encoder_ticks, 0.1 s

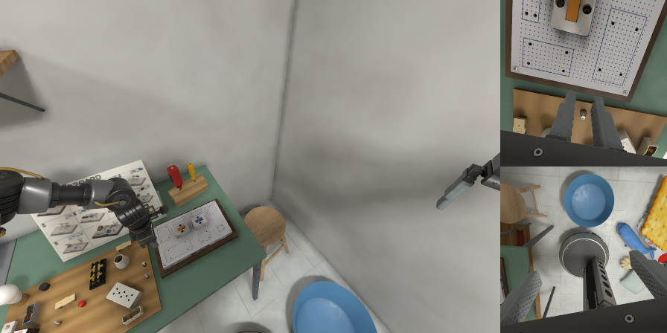R joints 166 61 -135 140 -84 40 -162, 310 -400 544, -1 0 -100, -64 -77 0, 110. L joints 79 46 -122 93 -50 -9 -103, 467 379 112, 0 0 -100, -85 -52 0, 21. Torso joints 933. Base. Head 1 43. Camera 133 1 834, 73 1 -69, 1 -100 0
3942,2737,513,3639,1097,2504,199,110,2950,2567,655,3103,1480,1943,881,21,933,0,0,2048,2058,2540

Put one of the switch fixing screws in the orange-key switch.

3941,2736,513,3638,1097,2504,198,110,2919,2653,652,3135,1511,1917,815,21,933,0,0,2048,2058,2540
